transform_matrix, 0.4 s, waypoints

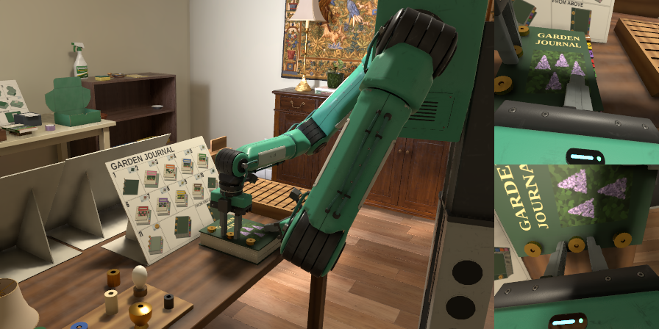R 485 37 64, 0 1 -100, -97 23 0, 33. L 391 -41 60, 83 -40 -39, -44 -90 -1, 0. Base. Camera 131 1123 612, 26 -92 -29, -96 -28 3
right matrix: -0.226 -0.974 0.001 0.485 -0.974 0.226 0.007 0.037 -0.007 0.001 -1.000 0.064; gripper: 0.033
left matrix: 0.349 -0.436 0.829 0.391 -0.175 -0.900 -0.400 -0.041 0.921 -0.006 -0.390 0.060; gripper: 0.000
base: 0.000 0.000 0.000

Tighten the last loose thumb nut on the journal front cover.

right matrix: 0.277 -0.961 -0.003 0.485 -0.961 -0.277 0.005 0.036 -0.006 0.002 -1.000 0.062
left matrix: 0.381 -0.436 0.816 0.390 -0.194 -0.900 -0.390 -0.038 0.904 -0.010 -0.428 0.046
